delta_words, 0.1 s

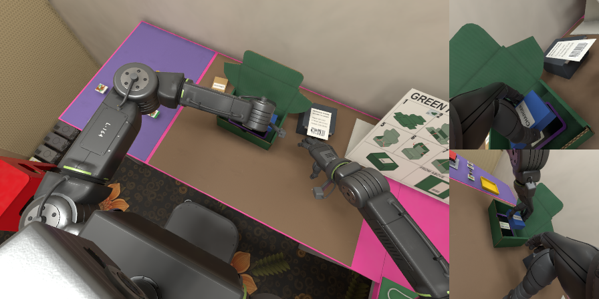R 265 596 166, -2 100 8, -24 -9 97, 81, tips 12 -13 102, 18 91 102, 4 93 104, -11 92 101, -24 90 85. L 153 636 325, 0 100 0, -48 0 -88, 54, tips 14 -8 105, 18 -77 107, 3 -72 105, -10 -72 102, -23 -75 92. Base. Camera 1556, 2 95 32, 100 -2 0

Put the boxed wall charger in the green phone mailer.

R right 0 close 1t500499499i500500500m500501500r500500500l500500500 L right 1 down 5 away 2 close 15t499486499i500501499m501508499r500501500l500500500 B500500500
